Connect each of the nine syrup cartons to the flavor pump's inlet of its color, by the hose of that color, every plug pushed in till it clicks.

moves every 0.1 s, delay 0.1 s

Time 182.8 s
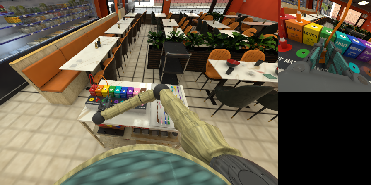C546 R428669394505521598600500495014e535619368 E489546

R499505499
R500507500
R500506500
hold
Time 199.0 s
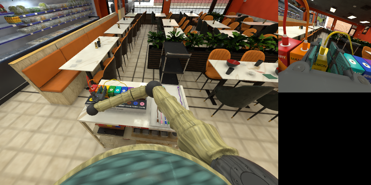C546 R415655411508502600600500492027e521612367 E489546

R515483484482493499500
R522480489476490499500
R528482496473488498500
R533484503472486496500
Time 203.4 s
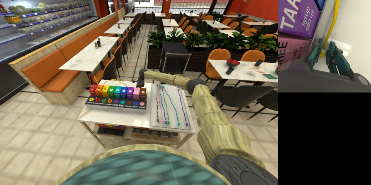C546 R490690433471592474503528596021e589607366 E489546

hold
R500499500500500500500
hold
hold
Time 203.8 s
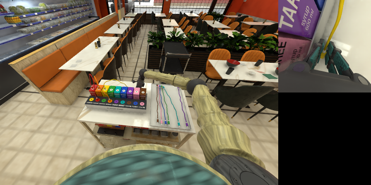C546 R490690434470592474503528596014e589607366 E489546

hold
R500493502
R500485506
R498471512501502498500
R494461516502504496500
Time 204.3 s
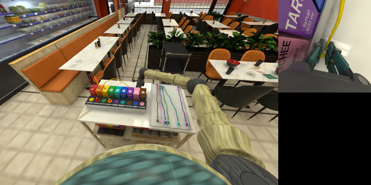C546 R490687435470592474503528596014e589606366 E489546

R488448516504507493500
R483444510506510491500
R478442499508512488500e493460507
R475445487509514487500e492461506
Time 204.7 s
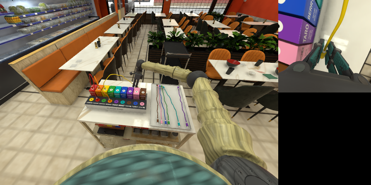C546 R485667441476596482515522596014e586593370 E489546

R472451476509514488500e491464505
R470456468508513490500
R469464462507514494500
R469467460506514498500
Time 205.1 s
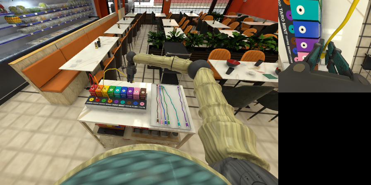C546 R474645432491600499537504593014e582576372 E489546

R469471459505514502500
R469471459504515505500
R468470459503515507500e497488500
R468470461504514507500e492489501
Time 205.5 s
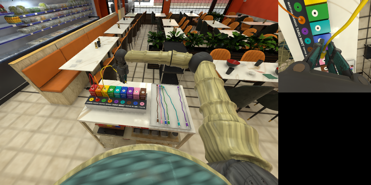C546 R460632415491599510556497582014e580567373 E489546

R466472463504514506500e486487502
R464477466504513506500e479487503
R458484470505512506500e472489504
R453490475507511506500e462493505
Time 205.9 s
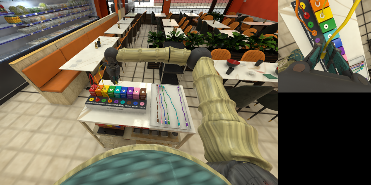C546 R446620399484597519572498569014e574561373 E489546

R448498479508510505500
R445503482508510505500
R443504483508512505500
R443504483509513506500e441500499
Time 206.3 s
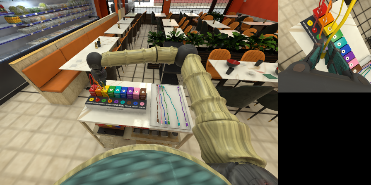C546 R424618389481593532583498556014e555558375 E489546

R444505483509514506500e439502496
R445506484510515505500e435502492
R450511486512516505500
R456519488515516506500
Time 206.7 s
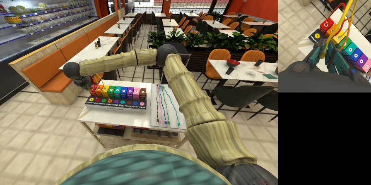C546 R400620382483586547593498537014e527558373 E489546

R465530492520514506500
R474541497524512506500
R482549501527510505500
R487552504528509503500
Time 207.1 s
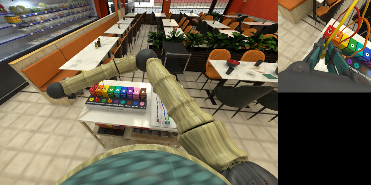C546 R384632378489569572599500516014e503562367 E489546

R491549509524509502500
R495544514519509501500
R500535522513508500500
R504527528508508499500
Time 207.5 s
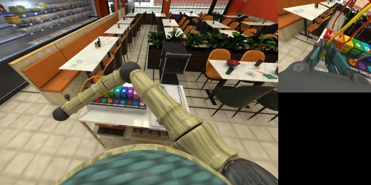C546 R380653382498540592600500502014e484576358 E489546

R505519531504507500500
R505513529502505500500
R504509525500503499500
R503506520500502499500
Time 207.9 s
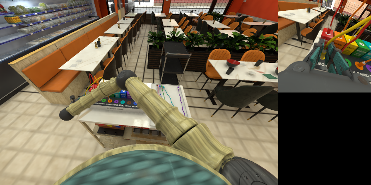C546 R381662394508532594600501492014e480584355 E489546

R503504513500501500500
R502503507
hold
hold
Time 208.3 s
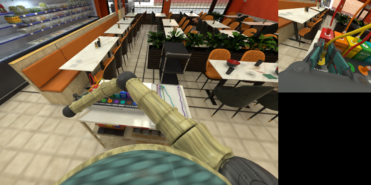C546 R381664400510532594599500490014e480586355 E489546

R500500500
hold
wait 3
R501500500
hold
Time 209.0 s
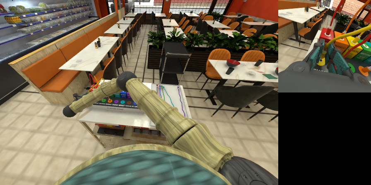C546 R381664400509532594600500490014e480586356 E489546

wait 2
R500501499
R501503498
R501505498501500500500
R501506500
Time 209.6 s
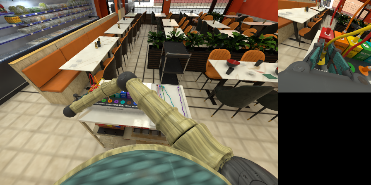C546 R382665400509532594600500490014e481587356 E489546

R501505501
R500504501
R500503501
R500503501
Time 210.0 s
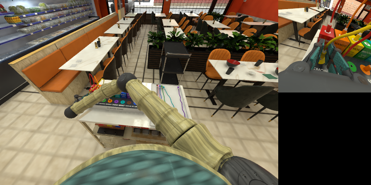C546 R382667400510531594599500490014e480589355 E489546

R501502502
R501502502
R501502502
R501502501
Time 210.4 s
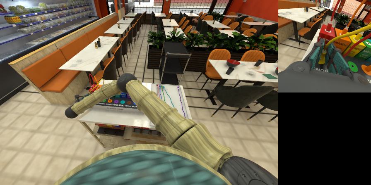C546 R382668401509531594599500490014e480589355 E489546

R500500500
hold
hold
hold
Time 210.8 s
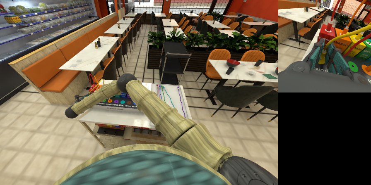C546 R382668401510531594599500490014e480589355 E489546

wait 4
R501501499
R501502499
R500505500
R500507500
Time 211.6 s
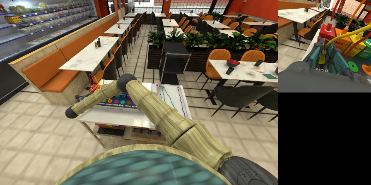C546 R382669401509531595600501490014e480590355 E489546

R501506500
R501505500
hold
hold
R501508500
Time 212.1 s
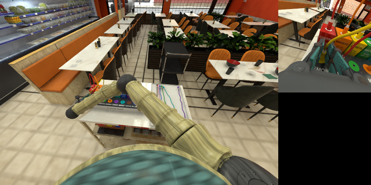C546 R382670401509531595600501490014e480591355 E489546

R501512500
R501514500
R501515501
R501513501
